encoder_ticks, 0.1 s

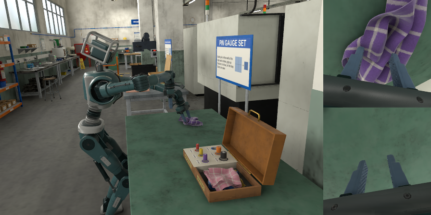R joints 106 43 -100 96 -78 89 -124, 481 -203 200, 0 1 -100, -8 -100 -1, 36. L joints 84 -6 -107 41 -99 63 -1, 641 -16 39, 35 2 -94, 75 59 29, 46. Torso joints 367. Base. Camera 185 -1831 634, 14 96 -26, 99 -15 -5
3256,2542,906,3145,1159,3064,642,36,3009,1983,836,2519,921,2762,2042,46,367,0,0,2048

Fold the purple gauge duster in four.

3256,2542,906,3145,1159,3064,642,36,3009,1983,836,2519,921,2762,2042,38,367,0,0,2048
